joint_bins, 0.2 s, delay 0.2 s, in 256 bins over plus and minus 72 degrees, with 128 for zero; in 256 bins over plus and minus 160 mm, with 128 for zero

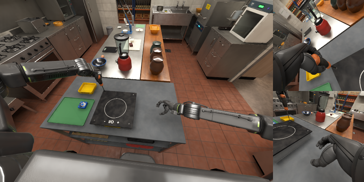R joints 68 63 -106 122 28 -24 88, 418 -116 173, -13 51 -85, 97 25 1, 44, tips 12 11 104, 20 67 105, 5 68 105, -8 34 55, -18 33 50. L joints 102 60 -122 98 60 -45 62, 578 326 251, -2 0 -100, -99 -12 2, 26, tips 13 -18 104, 20 -57 106, 6 -57 105, -9 -36 47, -18 -35 43. Torso joints 916. Base. Head 6 52. Camera 128 7 720, 62 6 -78, 10 -99 0

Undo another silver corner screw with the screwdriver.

128 128 128 128 128 128 128 140 128 128 128 128 128 128 128 128 128 128 128 128 128 128 128 128 117 127 119 138 109 157 34 128 128 128 128 128 128 128 128 128 128 128 128 128 128 128 129 128 128 128 128 128
